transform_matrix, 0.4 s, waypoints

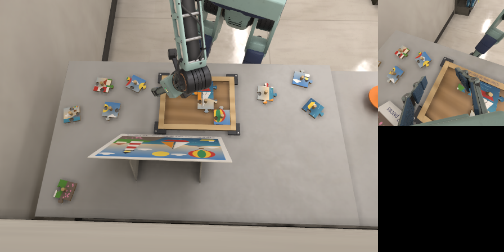R 453 -119 85, -26 -49 -83, -87 49 -1, 86. Base. Camera 847 142 895, -32 -15 -94, -39 92 -1
matrix: -0.408 -0.874 -0.264 0.453 -0.727 0.486 -0.486 -0.119 0.553 -0.006 -0.833 0.085; gripper: 0.086
base: 0.000 0.000 0.000

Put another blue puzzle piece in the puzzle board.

matrix: -0.246 -0.956 -0.161 0.539 -0.782 0.294 -0.550 -0.239 0.573 -0.009 -0.819 0.085; gripper: 0.090
